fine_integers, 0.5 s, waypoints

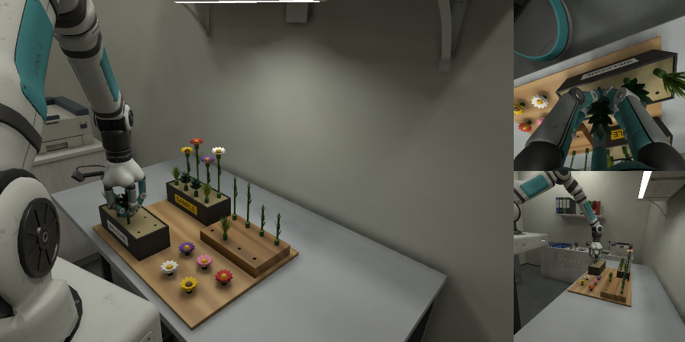R 498 327 118, 0 0 -100, 100 0 0, 6, tips 0 -11 147, 11 -3 147, 7 9 147, -7 9 147, -10 -3 147. Camera -31 -311 589, 82 40 -41, 46 -89 4
49776,32666,11812,-22223,-22205,7,619,0,-1059,14664,1107,-327,14659,675,944,14743,-659,892,14663,-1016,-309,14719

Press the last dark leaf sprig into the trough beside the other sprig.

49697,32690,10733,-22223,-22203,3,1640,0,1073,13212,-1777,579,12361,-1030,-1754,12443,1036,-1440,12490,2072,537,12315
